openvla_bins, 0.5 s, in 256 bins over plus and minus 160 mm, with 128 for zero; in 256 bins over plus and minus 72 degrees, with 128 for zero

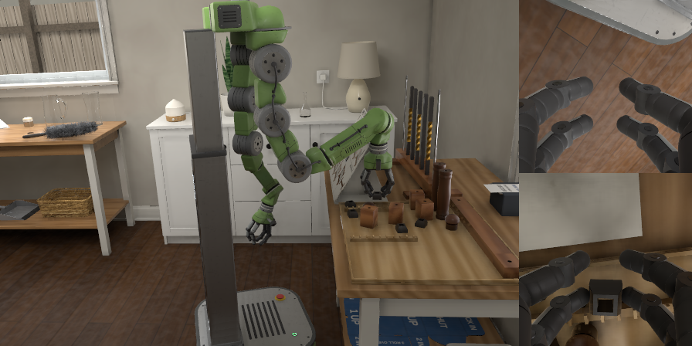R 407 61 1603, 9 90 43, 98 0 -21, 23, tips 18 -20 146, 18 19 147, -18 21 148, -18 -22 148. L -16 304 2089, -30 93 22, -83 -13 -55, 20, tips 18 18 146, 18 -18 146, -18 -18 146, -18 18 146. Base. Camera 1402, -5 -95 -31

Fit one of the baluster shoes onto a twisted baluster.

178 89 103 125 115 110 44 128 129 128 128 127 128 128 126 127 128 131 127 128 128 128 128 128 128 41 128 128 128 128 128 128 128 128 128 128 128 128 128 128 128
